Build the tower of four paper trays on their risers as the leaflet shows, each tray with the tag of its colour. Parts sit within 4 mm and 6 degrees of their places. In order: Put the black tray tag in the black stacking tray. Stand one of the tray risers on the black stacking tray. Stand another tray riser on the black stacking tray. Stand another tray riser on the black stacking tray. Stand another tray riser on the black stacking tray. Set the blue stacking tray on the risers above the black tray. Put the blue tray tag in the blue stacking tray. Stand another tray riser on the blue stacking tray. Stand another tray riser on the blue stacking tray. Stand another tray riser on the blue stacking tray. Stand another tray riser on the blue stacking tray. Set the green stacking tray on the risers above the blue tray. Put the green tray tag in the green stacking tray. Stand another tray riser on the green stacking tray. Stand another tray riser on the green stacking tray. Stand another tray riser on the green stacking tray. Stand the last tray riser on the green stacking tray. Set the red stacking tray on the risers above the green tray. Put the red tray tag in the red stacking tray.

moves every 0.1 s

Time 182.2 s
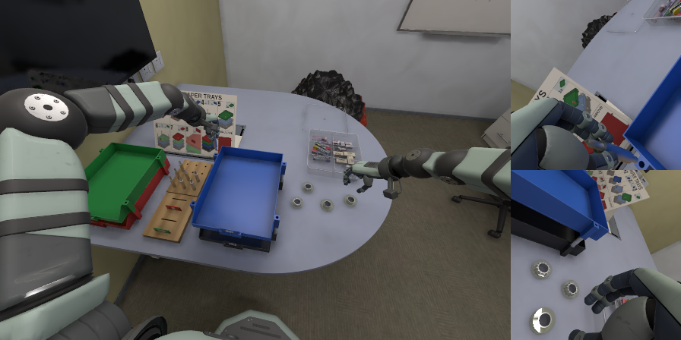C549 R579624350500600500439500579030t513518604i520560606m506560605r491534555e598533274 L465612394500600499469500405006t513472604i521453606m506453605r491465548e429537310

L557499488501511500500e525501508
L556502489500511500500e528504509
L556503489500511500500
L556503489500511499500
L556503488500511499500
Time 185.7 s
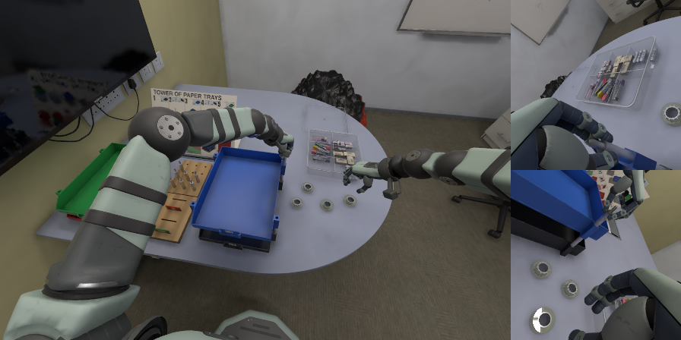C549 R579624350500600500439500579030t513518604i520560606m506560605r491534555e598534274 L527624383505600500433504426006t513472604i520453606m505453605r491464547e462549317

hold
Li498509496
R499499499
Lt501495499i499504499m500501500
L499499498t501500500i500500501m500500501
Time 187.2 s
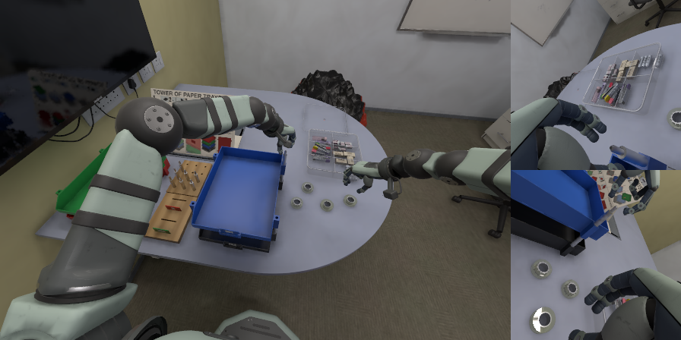C549 R579624350500600500439500579030t513518604i520560606m506560605r491534555e597533274 L526613383505600501434504425036t513485604i520437605m505437605r491466553e460544315

L472471503500495500500r500500502
L459490506500494501500
L450507509500492501500
L447515509499491500500
L448517508500491500500
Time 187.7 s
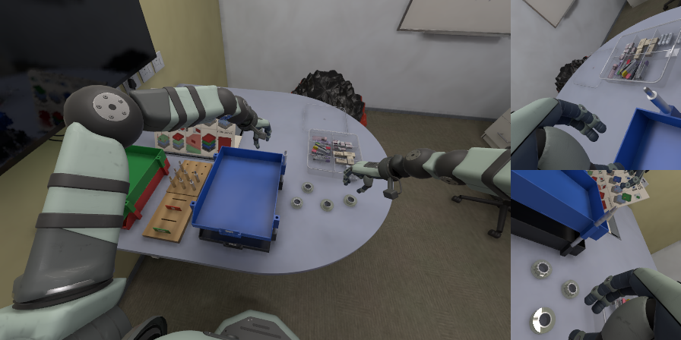C549 R579624350500600500439500579030t513518604i520560606m506560605r491534555e598533274 L503613387504600501445503417036t513485604i520437605m505436605r491466555e447539314

L448518508500491501500
L449517508500491501500
L449517508500491501500
L448518508500492501500e475513501
L448518508499492500500e476515501
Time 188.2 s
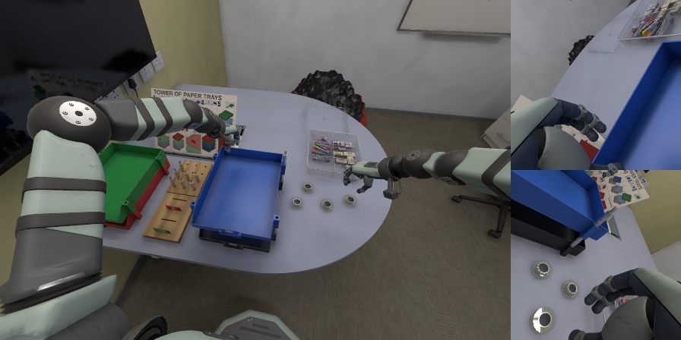C549 R579624350500600500439500579030t513518604i520560606m506560605r491534555e598533274 L476622392502600501458502409036t513485604i520437605m505436605r491466555e432543313

L449517508499491500500e479514500
L449517508500491501500
L449517508500491501500
L450517508500491501500
L450518508500491501500
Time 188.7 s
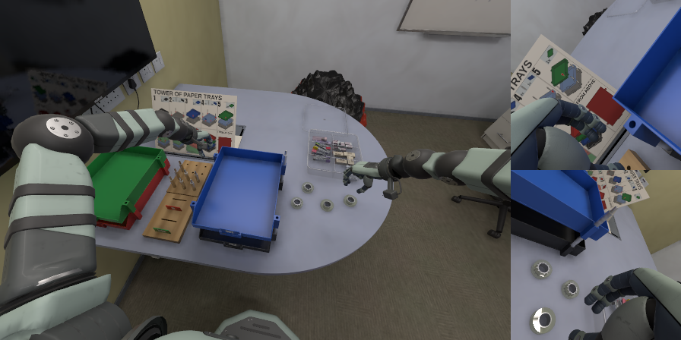C549 R579624350500600500439500579030t513518604i520560606m506560605r491534555e598534274 L449632396501600501474501403036t513485604i520437605m505436605r491466555e422549313

L449518508500491501500
L450519507500492500500
L451519507500492500500
L455518506500492501500
L462516505500493501500
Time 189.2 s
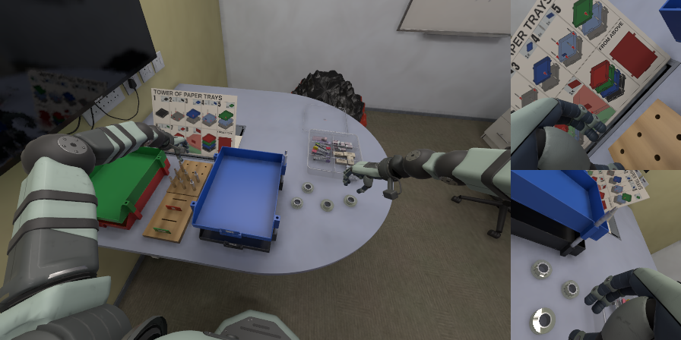C549 R579624350500600500439500579030t513518604i520560606m506560605r491534555e598534274 L424642401500600500489500401036t513485604i520437605m505436605r491466555e417559313

L472513504500495501500
L483510502
L492506500501498500500
L498502499501499500500
hold
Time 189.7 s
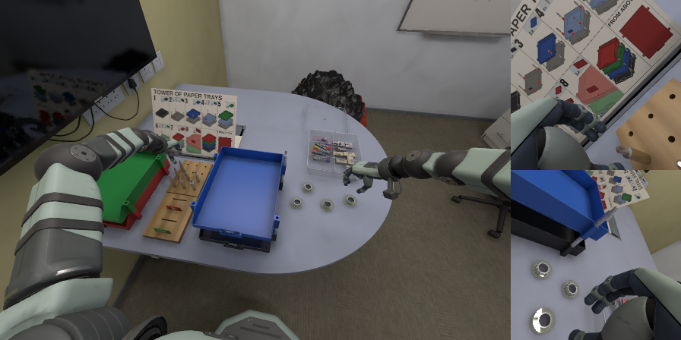C549 R579624350500600500439500579030t513518604i520560606m506560605r491534555e598534274 L417647402500600500493500400036t513485604i520437605m505436605r491466555e416565313

hold
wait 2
L502498498
hold
hold
L501499499
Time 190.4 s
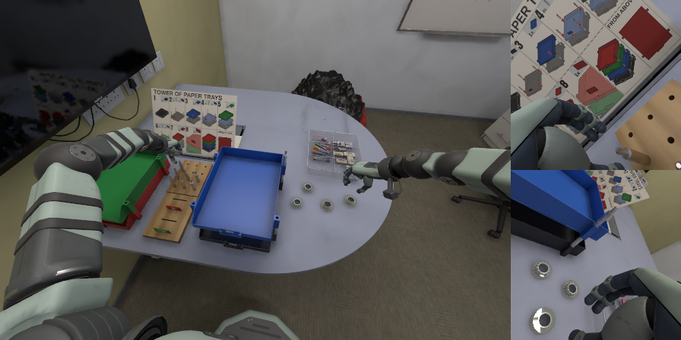C549 R579624350500600500439500579030t513518604i520560606m506560605r491534555e598534274 L417646402500600501493501400036t513485604i520437605m505436605r491466555e416564313

hold
Lt500499500i500501500
L501506498t500496500i500504500m500504500
L501515499499500500500t500495500i500505500
L500519499i500505500m500504500
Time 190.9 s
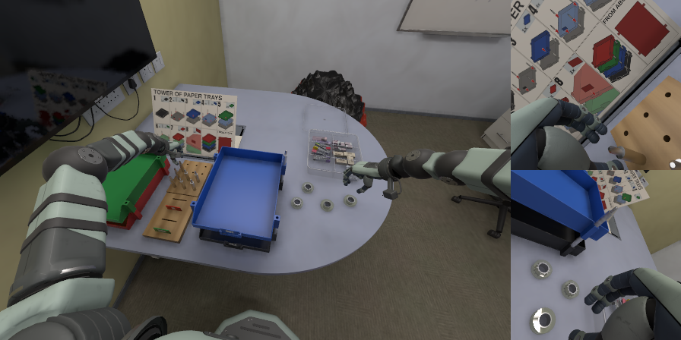C549 R579624350500600500439500579030t513518604i520560606m506560605r491534555e598534274 L418649402500600500493500400030t513482604i520440605m505439605r491466555e417567314

L500519499t500496500i500505500m500504500
L500515498t499496500i500505500m500504500
L500512498i500505500m500504500
L501507498t500496500i500505500m500504500
L501503499t500496500i500505500m500504500
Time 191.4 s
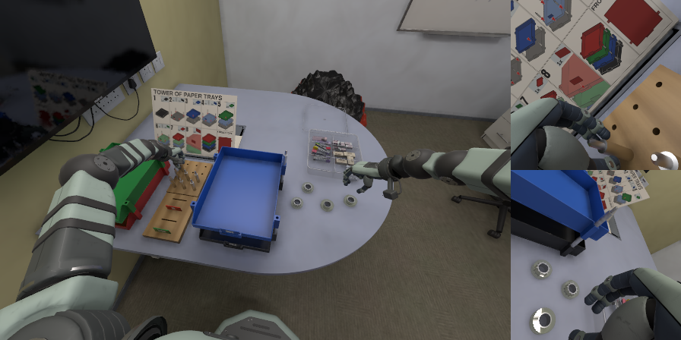C549 R579624350500600500439500579030t513518604i520560606m506560605r491534555e598534274 L418657402500600500493500400017t513476604i520448605m505445605r491466555e419573315

Lt500496500i500505500m500504500
L501500498t500496500i500504500m500504500
L500500498t500496500m500504500
L500499498t500495500m500504500
L501486498t500497499i499503499m500501499
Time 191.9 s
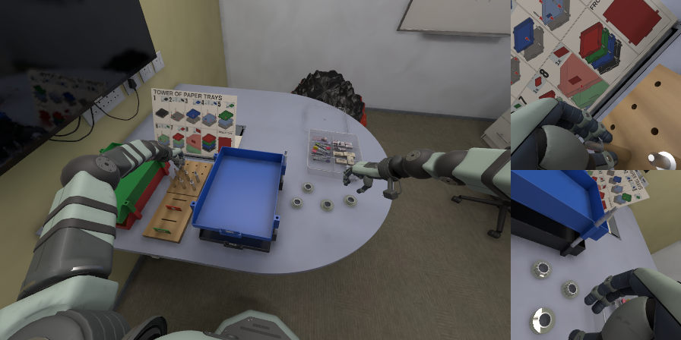C549 R579624350500600500439500579030t513518604i520560606m506560605r491534555e598533274 L418658402500600499493499400008t513472605i520452606m505450605r491466555e419574315

L502469497t501493497i499505498m500502498r500500498
L504453495t501491496i499506498m500503498e490469494
L507446492500501500500i499504498r500500498e490463490
L513444489500502500500t501492498i499505499m500504499r500500498e492461487
L518446485500503500500r500500498e495461486
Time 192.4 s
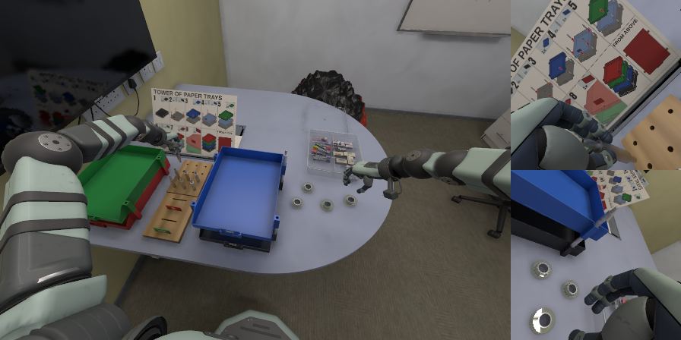C549 R579624350500600500439500579030t513518604i520560606m506560605r491534555e598533274 L422633399500600500491500400006t513470604i520453605m506450605r491466552e414556311

L525451480500503500500t501491497i499506498m499505498r500500498e495464484
L530457476500503500500t501489497m499506498r500500498
L536465472500504500500t501492497i499504498m500504498r500500498
L540472468499505500500t501492498r500499498
L543480466499505500500m500505498r500499498
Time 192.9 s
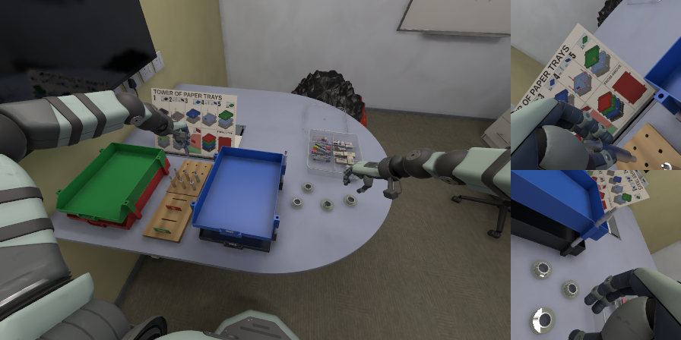C549 R579624350500600500439500579030t513518604i520560606m506560605r491534555e598533274 L437615387500600500485500401005t513470604i521454605m505450605r491466550e411538301

L545487465500506500500t501491497r500499498
L545494464500506500500t501489496i498505498r500499498
L546498464499505499500t502488496i498506498m500506497
L546501464499505500500r500499499
L546502464500506500500e514492504
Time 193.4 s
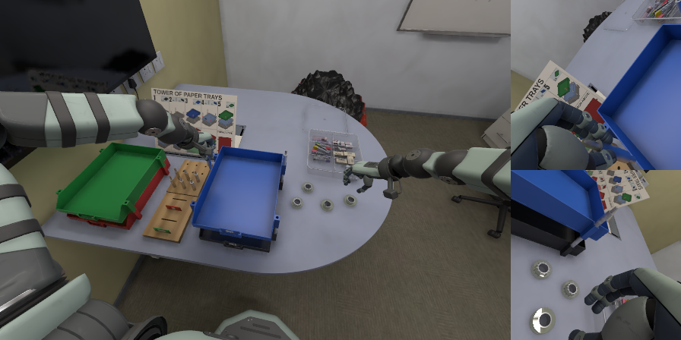C549 R579624350500600500439500579030t513518604i520560606m506560605r491534555e598533274 L461612369500600500475500403005t513470604i520454605m505450605r491464547e414530297

L546503464500506500500
L546503464500506499500
L545503464499505500500
L545502463499505500500
L546503463500506500500
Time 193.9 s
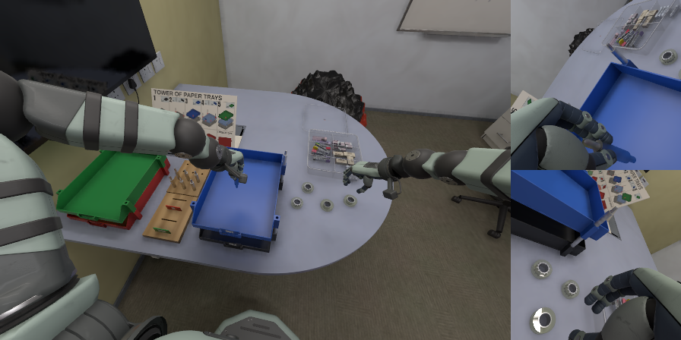C549 R579624350500600500439500579030t513518604i520560606m506560605r491534555e598534274 L488614348500600500464500407005t513470604i520454605m505450605r491464547e427525300

L545503464500506499500
L544503464500505499500e539494504
L544502465500505500500e542495502
L540502468500505500500
L534502472499504500500
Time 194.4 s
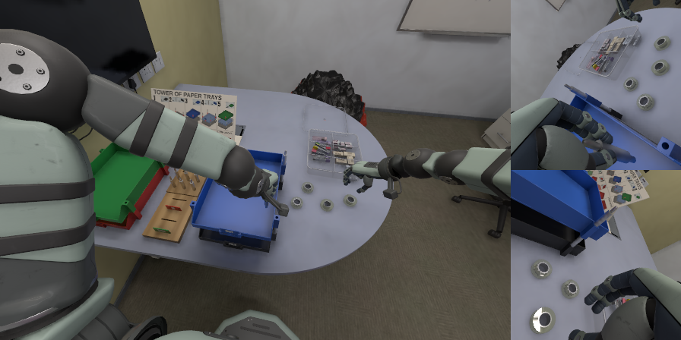C549 R579624350500600500439500579030t513518604i520560606m506560605r491534555e597534274 L511615331500600500456500410005t513470604i520454605m505450605r491464547e447520300

L524502479499503500500
L515501486500502499500
L507500493
hold
L499500499
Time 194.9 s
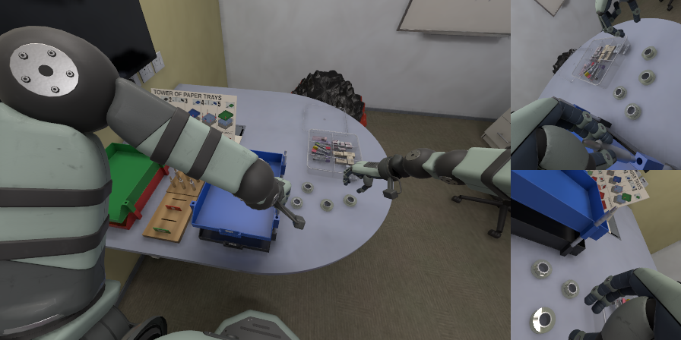C549 R579624350500600500439500579030t513518604i520560606m506560605r491534555e598534274 L517616327500600500454500411005t513470604i520454605m505450605r491464547e456519299

hold
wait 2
L498499499
L497500500
L497500500
hold
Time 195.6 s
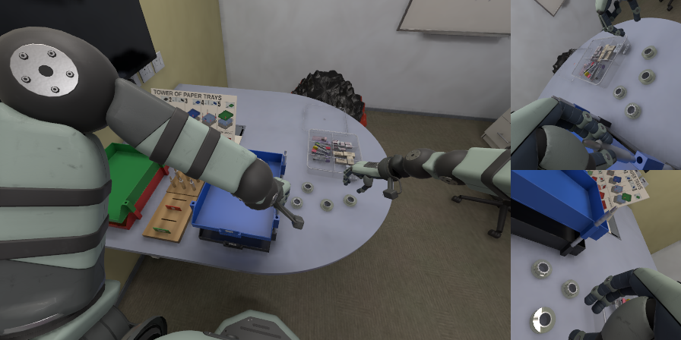C549 R579624350500600500439500579030t513518604i520560606m506560605r491534555e598534274 L517616327501600500454500411005t513470604i520454605m505450605r491464547e455520300

hold
L499503499502500499500
L499506498504500498500
L499507498
L499505499
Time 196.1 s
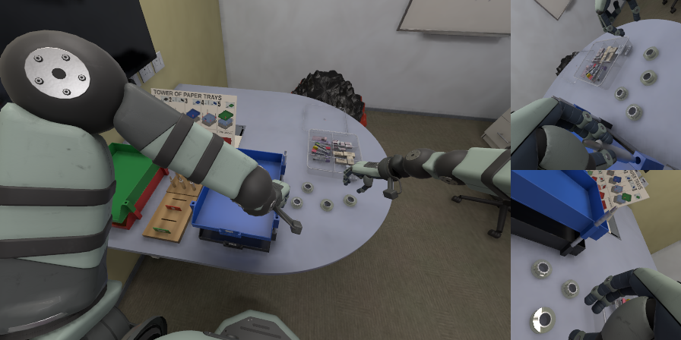C549 R579624350500600500439500579030t513518604i520560606m506560605r491534555e598534274 L517618327502600503453504412005t513470604i520454605m505450605r491464547e457521300

L499505499
L499506499
L499510499
L498514499
L498511499
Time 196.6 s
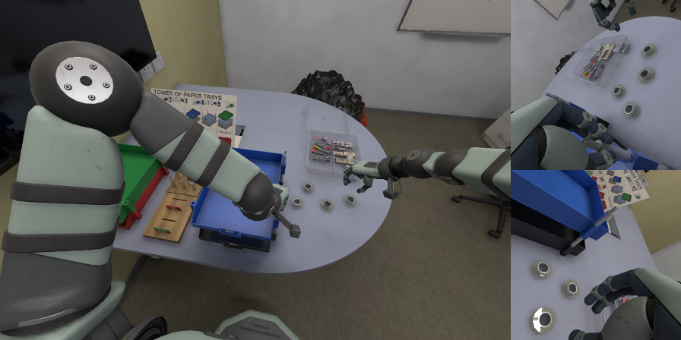C549 R579624350500600500439500579030t513518604i520560606m506560605r491534555e598534274 L517623327502600503453504412005t513470604i520454605m505450605r491464547e459523303

L499506499
hold
hold
hold
hold
Lt500494498i499503499m500503499
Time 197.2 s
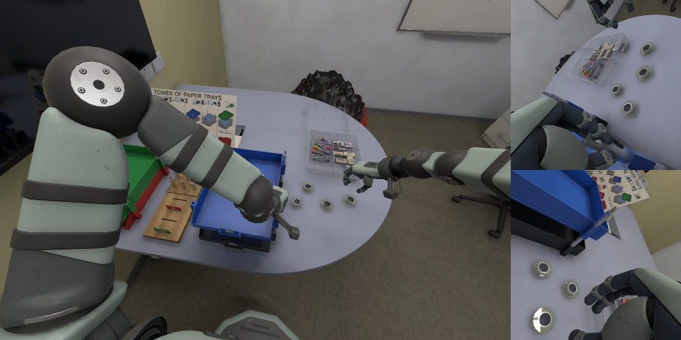C549 R579624350500600500439500579030t513518604i520560606m506560605r491534555e598534274 L517625327502600503453504412005t513470604i520454605m505450604r491464547e460524303

L498499500t500499500i500500501m500501500
Lt500501500i500499500m500499500
L499499499
L499499499t500501500i500499499m500499500
L499500499t500501500m500499500
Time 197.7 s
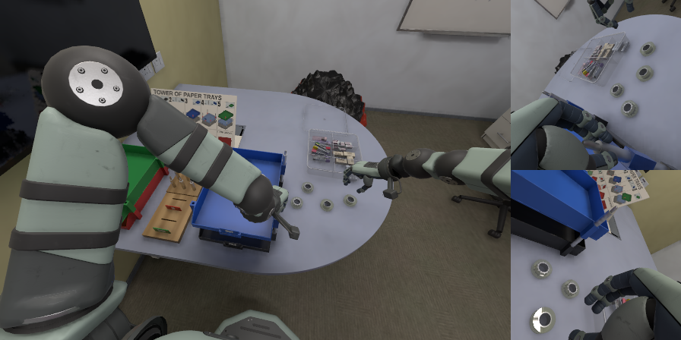C549 R579624350500600500439500579030t513518604i520560606m506560605r491534555e598534274 L516624327502600503453504412009t512472604i520452605m505448605r491464547e460524303

L499499499t500505500i500494500m500495500
L499496499t500510500i500488500m500489500r500501504
L499482499t500511500i500486500m500488500
L497468500t500509500r500501504
L490460505m500497500r500501504e470484487
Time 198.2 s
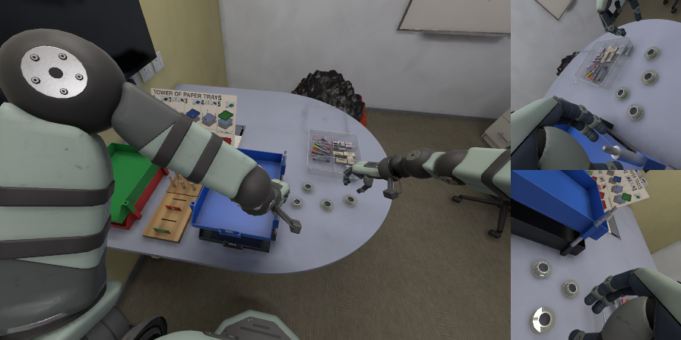C549 R579624350500600500439500579030t513518604i520560606m506560605r491534555e597533274 L516616327502600503454504412034t512483604i520438605m505436605r491465551e456520300

L481463512500501500500r500501504
L469480522r500501504
L460500530
L457512533
L457515534500501501500
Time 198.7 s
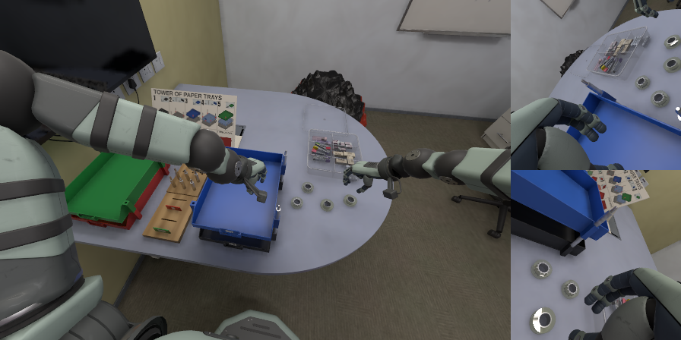C549 R579624350500600500439500579030t513518604i520560606m506560605r491534555e598534274 L498611341502600503453503412036t512485604i520437605m505436605r491466555e434521299

L457515533
L456516532
L456515531
L456516532499501501500e471525502
L457516533
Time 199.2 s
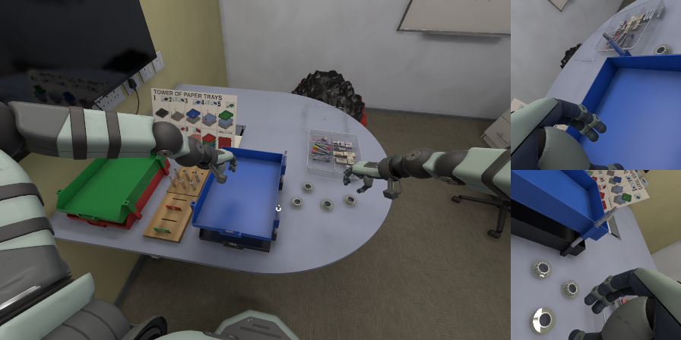C549 R579624350500600500439500579030t513518604i520560606m506560605r491534555e598533274 L475620358501600501451501413036t512485604i520437605m505436605r491466555e416533301

L457516533
L458515532
L457515532
L457515532500501501500
L458515532
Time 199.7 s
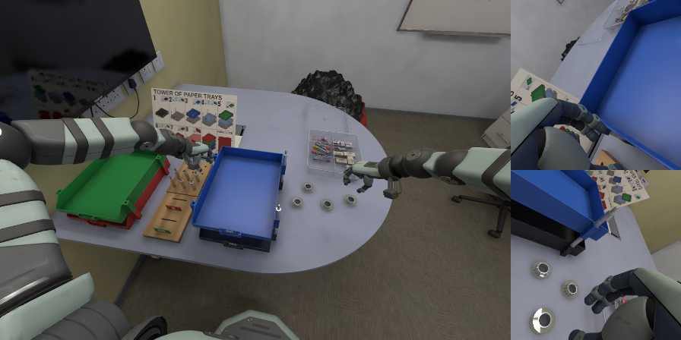C549 R579624350500600500439500579030t513518604i520560606m506560605r491534555e598533274 L455628374500600500450501413036t512485604i520437605m505436605r491466555e408543302

L460519530
L462523528500500501500
L472527520
L483529513
L492524505
